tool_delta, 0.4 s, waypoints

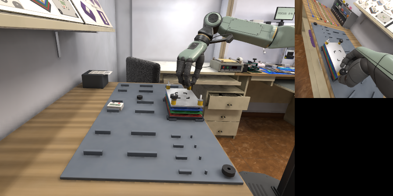R 184 183 691, 0 100 0, -80 0 -60, 27, tips 19 33 149, 31 79 150, 8 79 149, -13 48 80. Base. Camera 281, 1 36 93, 100 -3 0

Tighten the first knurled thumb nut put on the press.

R499500500500500433494t501505500i500497500m501497500r500500499 B500500500
